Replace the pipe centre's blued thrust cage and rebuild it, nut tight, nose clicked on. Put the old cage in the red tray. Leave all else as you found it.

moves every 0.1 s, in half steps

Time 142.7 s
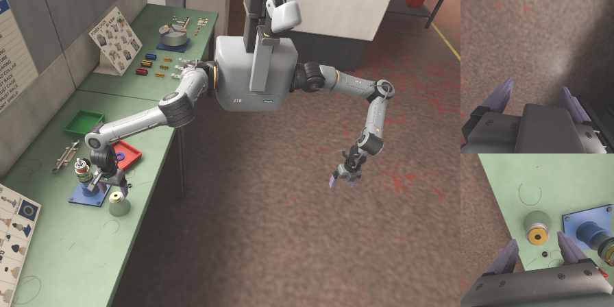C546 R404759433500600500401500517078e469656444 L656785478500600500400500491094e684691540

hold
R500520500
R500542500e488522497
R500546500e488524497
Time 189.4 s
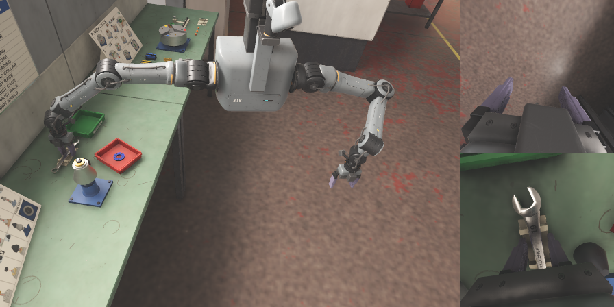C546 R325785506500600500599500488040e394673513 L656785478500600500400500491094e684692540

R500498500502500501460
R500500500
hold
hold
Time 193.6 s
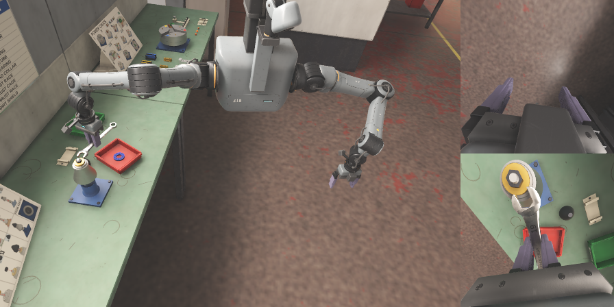C546 R376736478500600500408500540020e443640458 L656785478500600500400500491094e684692540

R497502479
R498500482
R496498481
R497498483
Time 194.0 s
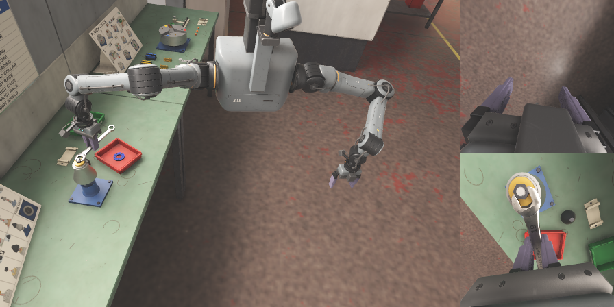C546 R375737474500600500408500539020e443640458 L656785478500600500400500491094e684692540

R500500490
hold
hold
R500498500
R501498498499502497500
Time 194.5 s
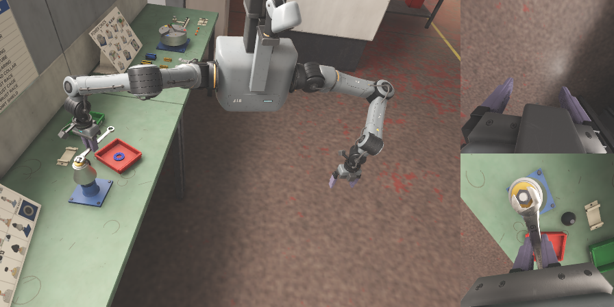C546 R375737472500600500408500539020e443640458 L656785478500600500400500491094e684692540

R508498496498512499500
R516498494500524500500
R523498487502536501500
R527500482500546500500
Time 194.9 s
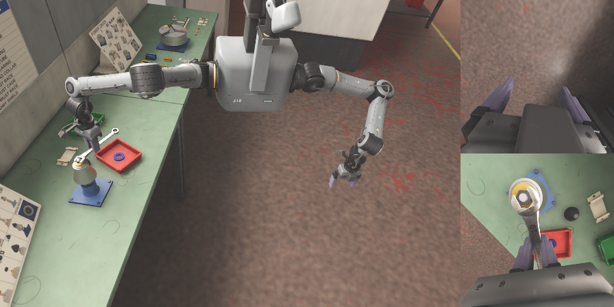C546 R378737470500600500416500554020e446638457 L656785478500600500400500491094e684692540

R527500478500548500500
R525500474500548500500
R522498471498548499500
R519498469498548499500
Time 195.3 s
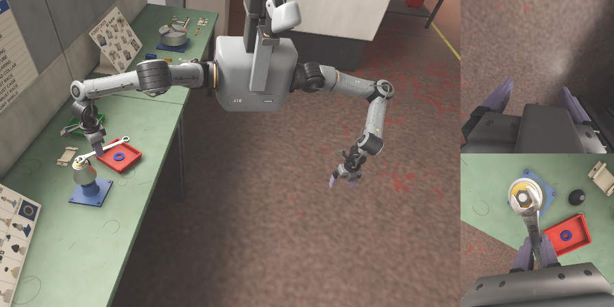C546 R383737466500600500438500578020e451635457 L656785478500600500400500491094e684692540

R515498467500548500500e513482506
R512500465499550502500e512480508
R509498462499550502500
R506498463497548501500
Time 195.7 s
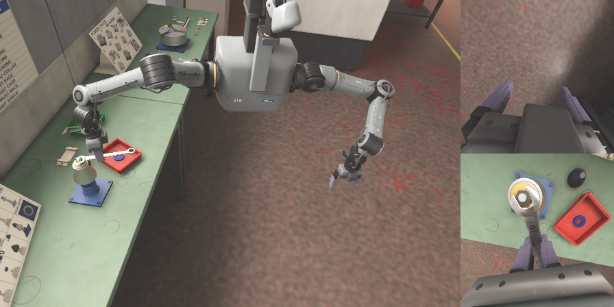C546 R387737459500600501476499597020e454631458 L656785478500600500400500491094e684692540

R502498462497548501500
R499498463499548502500
R494498462499550502500
R492498463499548502500
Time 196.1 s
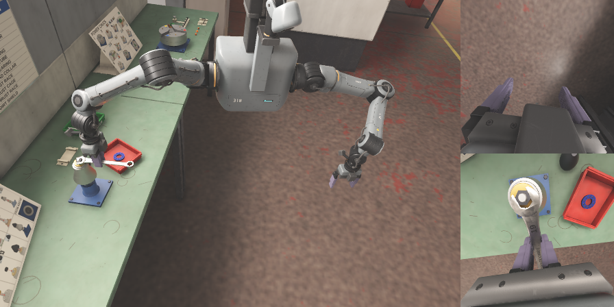C546 R388737451501600501512499599020e454629460 L656785478500600500400500491094e684692540

R490498469499540502500
R490498476499532502500
R491498484499518502500
hold
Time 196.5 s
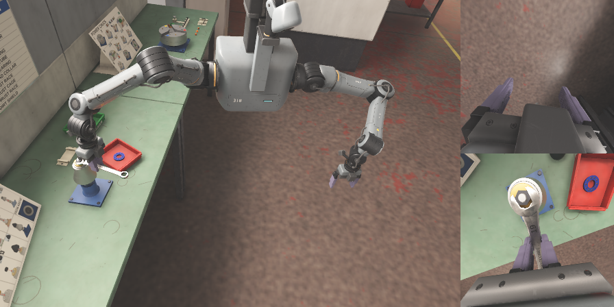C546 R388737447501600501535499594020e452628461 L656785478500600500400500491094e684692540

hold
hold
R491498492499512502500
R489498485499520502500
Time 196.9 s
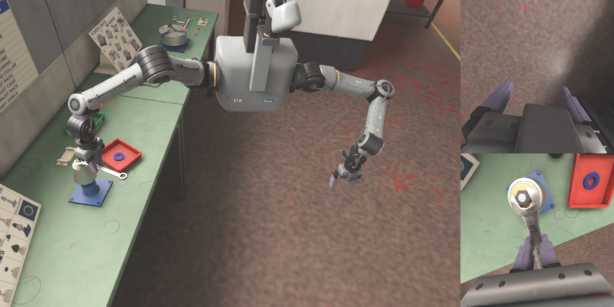C546 R387737446501600500540499592020e452628461 L656785478500600500400500491094e684692540

R491498489499516502500
hold
hold
hold
R491498492499512502500
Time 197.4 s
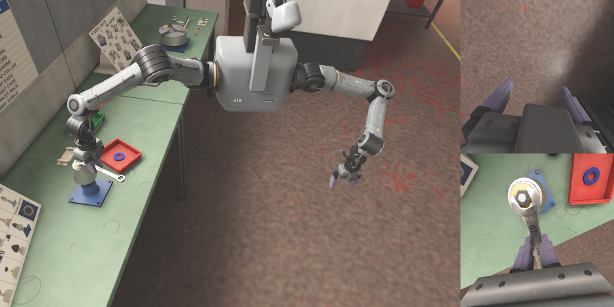C546 R387737445501600500544499590020e451628462 L656785478500600500400500491094e684692540

R487498487499520502500
R488498489499516502500
hold
hold
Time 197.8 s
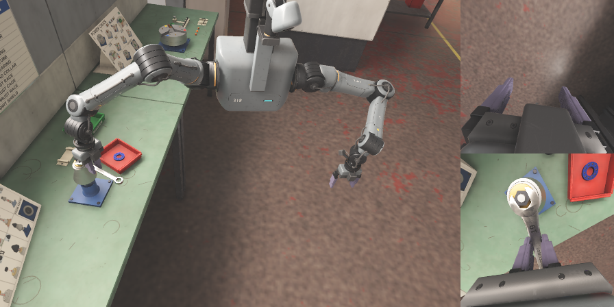C546 R386737444501600500550499586020e450628462 L656785478500600500400500491094e684692540

R494498498498498503500
R496498502498492503500
R496498502499492502500
R499498502
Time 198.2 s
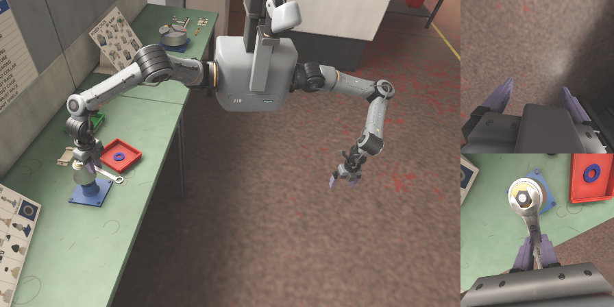C546 R386737444500600500547500588020e450628462 L656785478500600500400500491094e684692540

R509498497
R523498494
R532498493
R529496493
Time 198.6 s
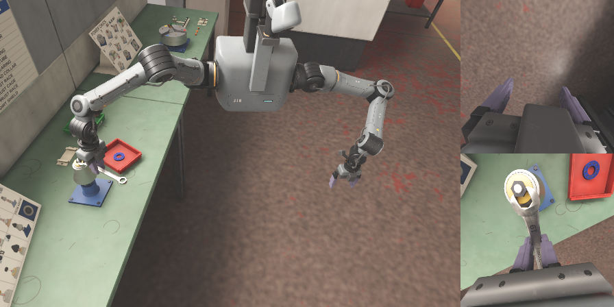C546 R390737444500600500546500589020e454627461 L656785478500600500400500491094e684692540

R521482495
R511468498
R494460508500504500500
R477464523500508500500
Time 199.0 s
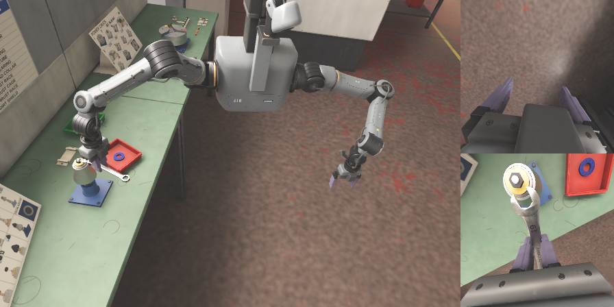C546 R393731443500600500547500588020e458623463 L656785477500600500400500491094e684692540

R451476544500518500500
R430492563500526500500
R420498574500528500500
R419500576500528500500
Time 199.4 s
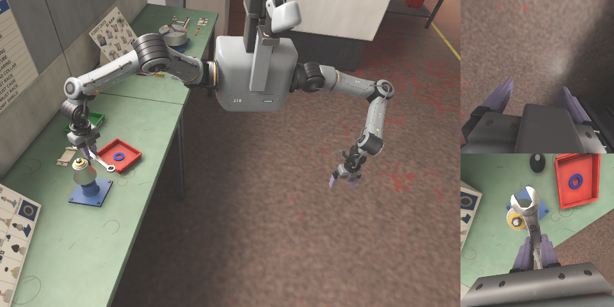C546 R379728456500600500562500579020e447622468 L656785478500600500400500491094e684691540

R419500573500528500500
R419500573502530501500
R419498576502530501500
R419498576500528500500
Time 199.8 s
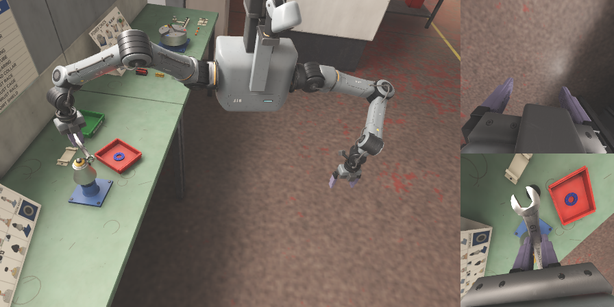C546 R364728470500600500576500565020e432624477 L656785478500600500400500491094e684691540

R420500574500528500500
R421504569499530502500
R426512566499530502500
R434524561500528500500
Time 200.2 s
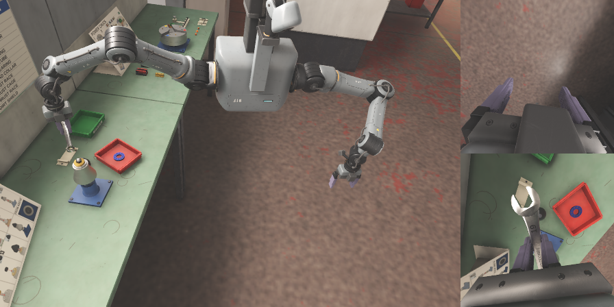C546 R344729488500600500590500544020e418629490 L656785478500600500400500491094e684691540

R441538554500528500500
R450552545502530501500
R460566538502530501500
R467578531499528502500
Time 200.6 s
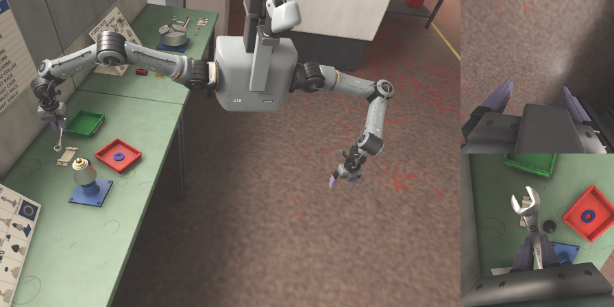C546 R334739498501600501597499526020e406639499 L656785478500600500400500491094e684691540

R473592525499528502500
R476600520499528502500
R479604517501528503500
R480602515501528503500
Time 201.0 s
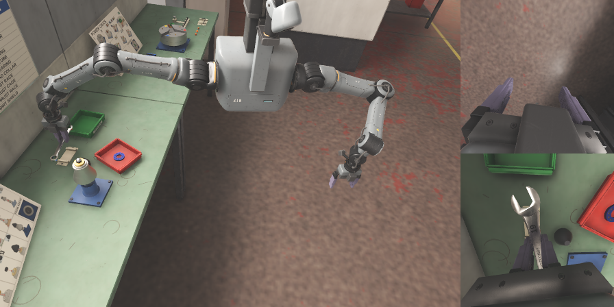C546 R327762504500600500600500501020e398655505 L656785478500600500400500491094e684692540

R483588515499524502500
R487566513500518500500
R492534504500510500500
R497510501
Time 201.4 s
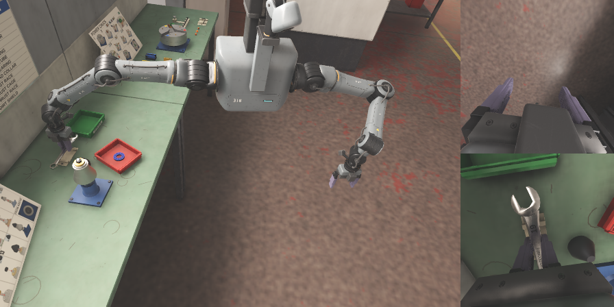C546 R325777506501600500599499487020e395667510 L656785478500600500400500491094e684692540

hold
hold
R499508497
R499518497
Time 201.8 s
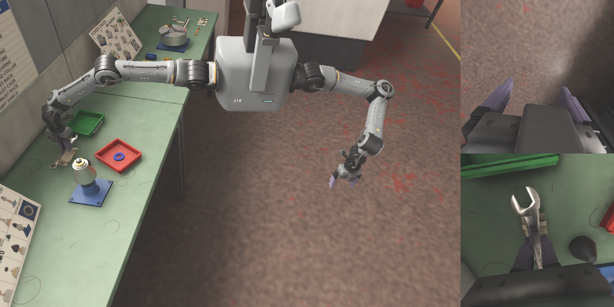C546 R325778506500600500599500487020e395668511 L656785478500600500400500491094e684692540

R501522498
R500520500
R498520499
R499520497499500502517
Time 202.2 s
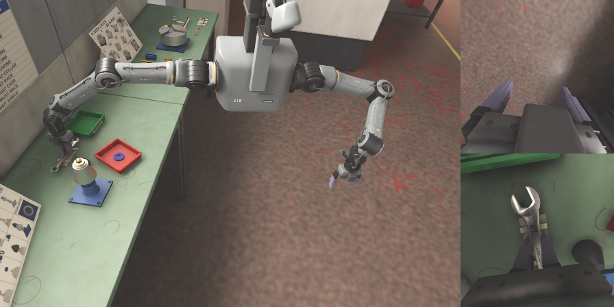C546 R325783506501600500599499487020e394672512 L656785478500600500400500491094e684692540

R500514500
hold
hold
hold
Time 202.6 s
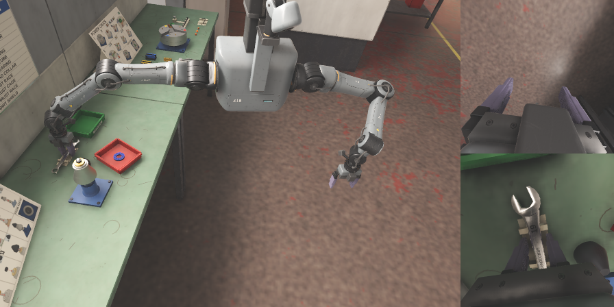C546 R325785506500600500599500487037e394673512 L656785478500600500400500491094e684692540

hold
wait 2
R501468498
R501436498500500500540
R499426497500496500540
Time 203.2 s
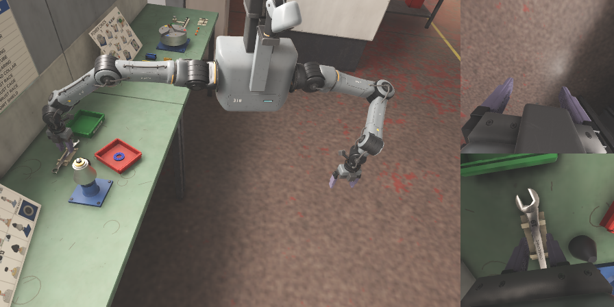C546 R325776506499600500599501488037e395667510 L656785477500600500400500491094e684691540

R504438498501490498540
R511458495501468498540
R513478492500444500540
R513490492500434500532
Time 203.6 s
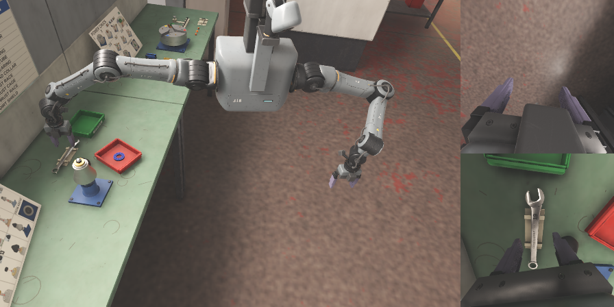C546 R327768504499600500598501518068e397659506 L656785478500600500400500491094e684692540

R516498491501434498500
R515500489500434500500
R514500490500434500500
R514500490500432500500
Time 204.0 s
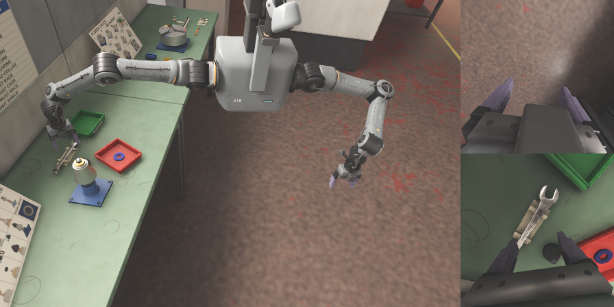C546 R330768503499600500581500559078e399659501 L656785478500600500400500491094e684692540

R517500490500432500500
R517500490501434498500
R514500490501434498500
R514500490498434499500
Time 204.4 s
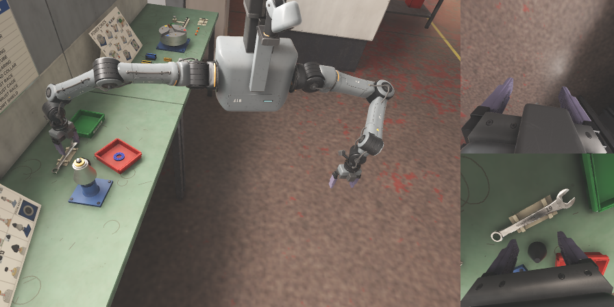C546 R333768500500600501541499591078e401660495 L656785478500600500400500491094e684692540

R515500489498434499500
R517500490500434500500
R516500491500434500500
R514498490500434500500
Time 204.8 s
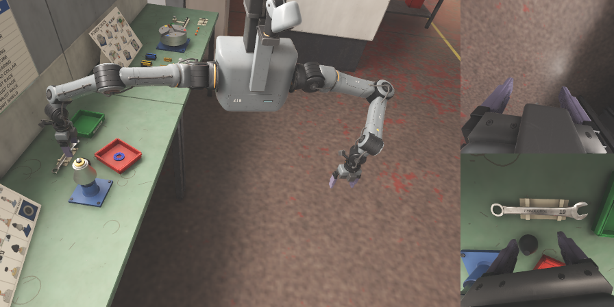C546 R337768498500600500485500599078e403661489 L656785478500600500400500491094e684692540

R514500490500434500500
R515500489500434500500
R517500490500434500500
R516500491500434500500
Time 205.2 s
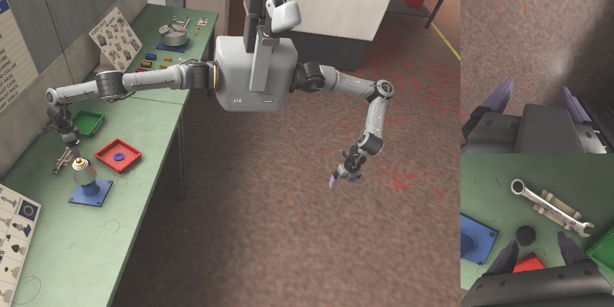C546 R340768495500600500438500579078e406664483 L656785478500600500400500491094e684692540

R516500491500434500500
R517502490501434498500
R519504486501438498500
R527510482500458500500
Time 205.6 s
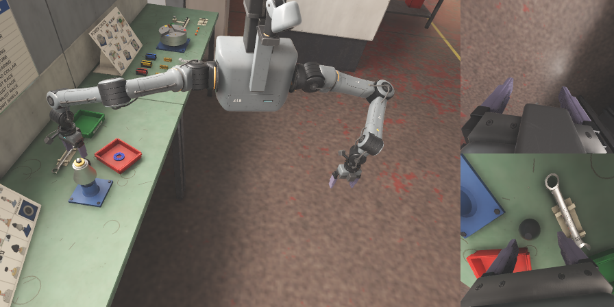C546 R344768493500600500409500542078e409668477 L656785478500600500400500491094e684692540

R530516482500482500500
R521512488
hold
R500498500500500500500
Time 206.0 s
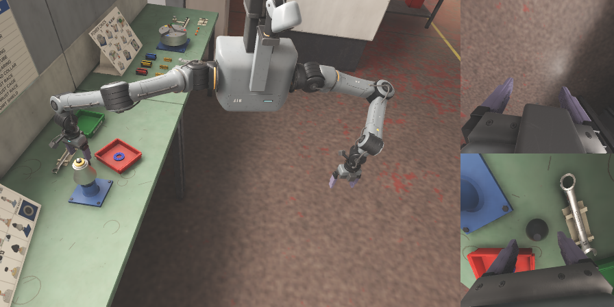C546 R348770491500600500407500538078e413669473 L656785478500600500400500491094e684692540

hold
R500504500
R498526499
R498548499
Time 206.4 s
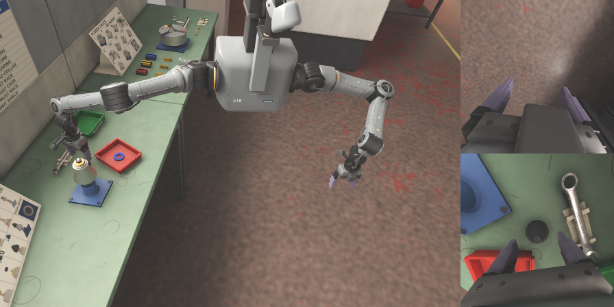C546 R348774490500600500407500538078e412670473 L656785478500600500400500491094e684692540

R500554500
R500548500
R500536500
R500526500
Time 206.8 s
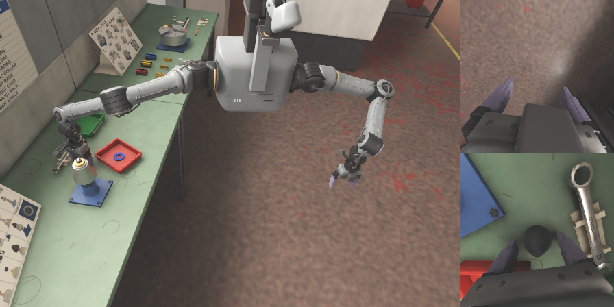C546 R348784490500600500407500538078e410675475 L656785478500600500400500491094e684692540

hold
R500504500
hold
R500500500500500500460
R500498500500500500460
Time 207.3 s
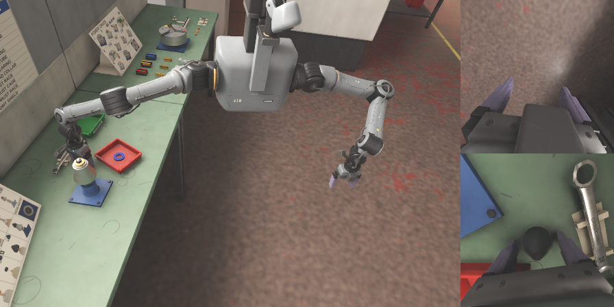C546 R348785490500600500407500538078e410676476 L656785478500600500400500491094e684692540

R500498500500500500460
hold
hold
R500500500500500500460
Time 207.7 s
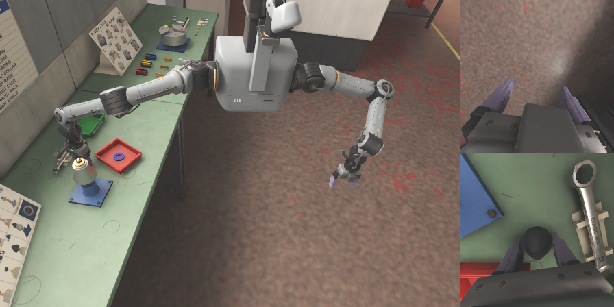C546 R348785490500600500407500538056e410676476 L656785478500600500400500491094e684692540

R500500500500500500490
R500500500500500500490
R500500500500500500490
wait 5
R500486500
R500468500
R498446499
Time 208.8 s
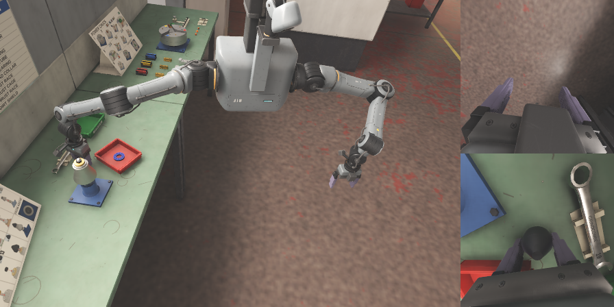C546 R348781490500600500407500538056e411674475 L656785478500600500400500491094e684692540

R499428497
R501416496
R503410492
R506404487
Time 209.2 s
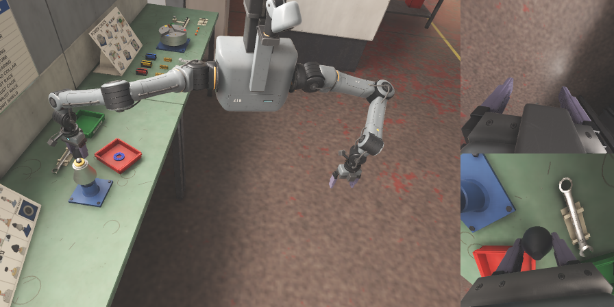C546 R348764489500600500407499538056e414665471 L656785478500600500400500491094e684692540

R509400484e521432495
R509400484e522426500
R510402482e524420507
R513412475e528428505
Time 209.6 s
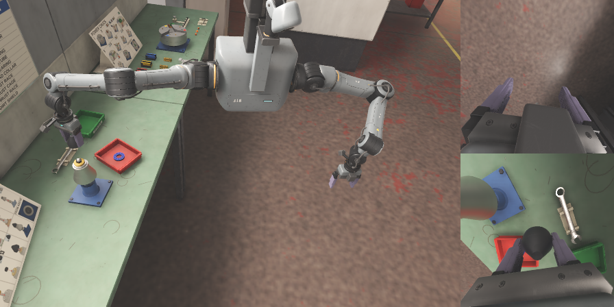C546 R350742486500600500407500538056e420649470 L656785478500600500400500491094e684692540

R518422464e531434504
R526438452e537446496
R532452442
R539470429
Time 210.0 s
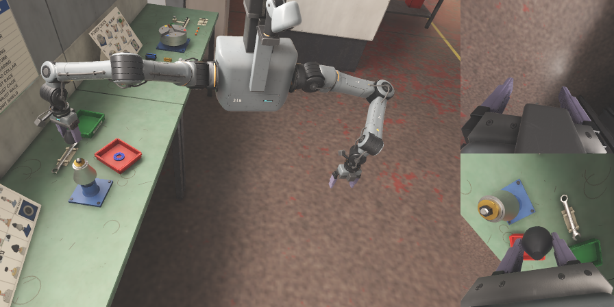C546 R355729478500600500407500538056e428638469 L656785478500600500400500491094e684692540

R544484418
R547492413
R546498415
R532510435
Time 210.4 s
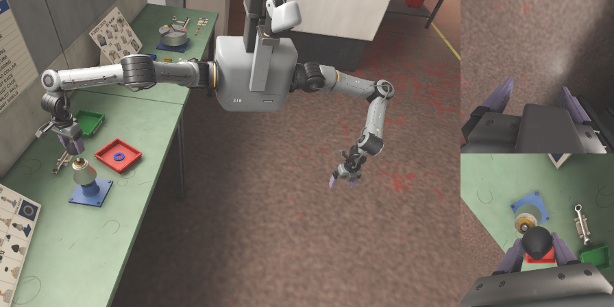C546 R366726457500600501407500538056e438636463 L656785478500600500400500491094e684692540

R519522462
R507516486
R502504497
hold
hold
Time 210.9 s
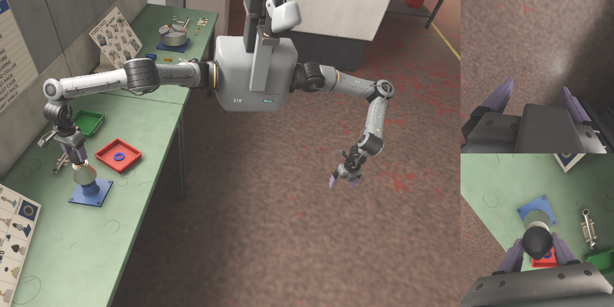C546 R368729452500600500407500538056e440637461 L656785478500600500400500491094e684692540

R499512502
R499526502
R499532502
R500532500
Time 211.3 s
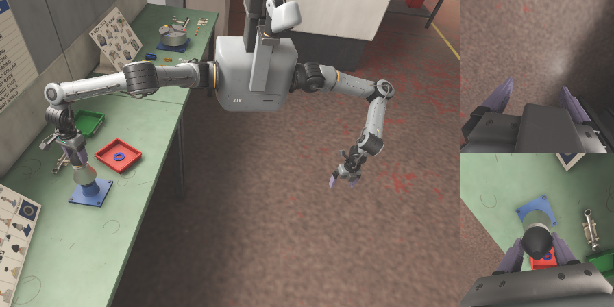C546 R368733453500600500407500538056e439640460 L656785478500600500400500491094e684692540

R500526500
R500520500
R500516500
R500516500
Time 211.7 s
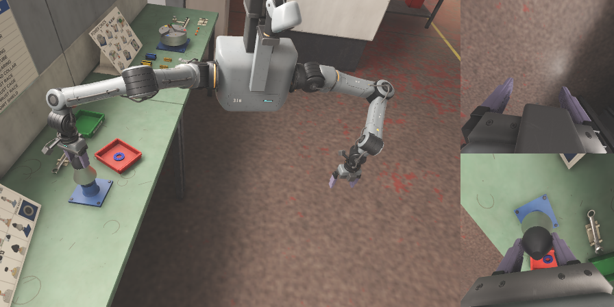C546 R368738453500600500407500538056e439643459 L656785477500600500400500491094e684691540

R500516500
hold
R500510500
R500504500
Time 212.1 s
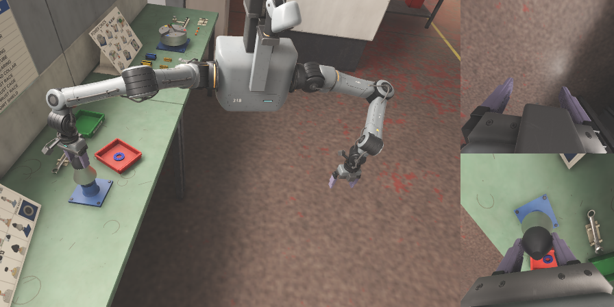C546 R368738453500600500407500538056e439643459 L656785478500600500400500491094e684692540

R500498500
R500494500
R500492500
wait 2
R498496499
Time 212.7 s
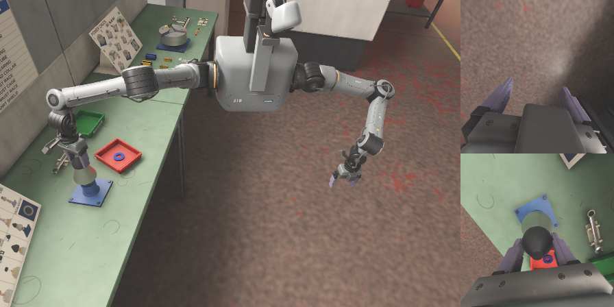C546 R368738453500600500407500538056e439643459 L656785478500600500400500491094e684691540

R498498499500500500524
R498500499
hold
hold
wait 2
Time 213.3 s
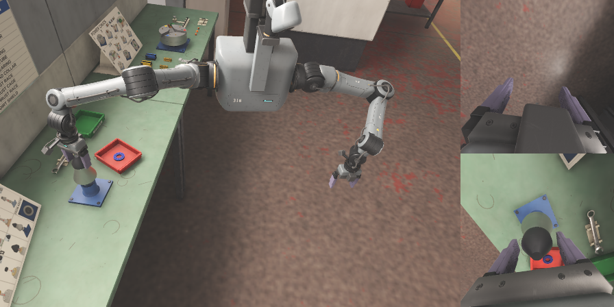C546 R368738452500600500407500538080e439643459 L656785478500600500400500491094e684692540

hold
hold
R500496500
R500478500
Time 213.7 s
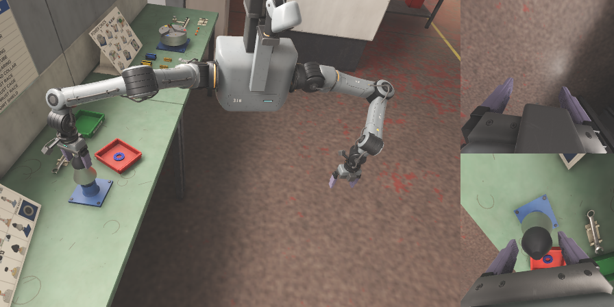C546 R368738453500600500407500538080e439643459 L656785478500600500400500491094e684692540

R502456501
R507436505
R513428509e520454516
R526436518
